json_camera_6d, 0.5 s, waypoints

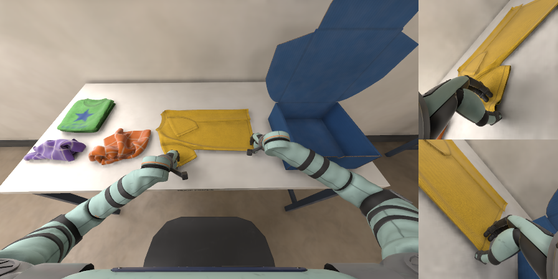R 203 37 647, 0 57 82, -1 -82 57, 31, tips 12 18 105, 18 61 105, 3 62 105. L -140 107 598, 1 57 82, 1 82 -57, 31, tips 13 -17 104, 18 -62 106, 3 -61 105. Base. Head 0 48. Camera 564, 0 -58 -82
{"right": {"position": [0.203, 0.037, 0.647], "rotation": [-1.000, 0.010, -0.002, -0.009, -0.819, 0.574], "gripper": 0.031, "thumb": [0.012, 0.018, 0.105], "index": [0.018, 0.061, 0.105], "middle": [0.003, 0.062, 0.105]}, "left": {"position": [-0.140, 0.107, 0.598], "rotation": [1.000, -0.010, 0.001, 0.009, 0.819, -0.574], "gripper": 0.031, "thumb": [0.013, -0.017, 0.104], "index": [0.018, -0.062, 0.106], "middle": [0.003, -0.061, 0.105]}, "base": [0.000, 0.000, 0.000], "head": [-0.001, 0.836]}

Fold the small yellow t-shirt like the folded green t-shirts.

{"right": {"position": [0.203, 0.039, 0.649], "rotation": [-1.000, 0.000, -0.001, -0.001, -0.817, 0.577], "gripper": 0.020, "thumb": [0.012, 0.025, 0.105], "index": [0.018, 0.056, 0.105], "middle": [0.003, 0.057, 0.105]}, "left": {"position": [-0.141, 0.108, 0.600], "rotation": [1.000, -0.006, 0.003, 0.006, 0.819, -0.574], "gripper": 0.021, "thumb": [0.013, -0.022, 0.104], "index": [0.018, -0.056, 0.105], "middle": [0.003, -0.057, 0.105]}, "base": [0.000, 0.000, 0.001], "head": [0.007, 0.835]}
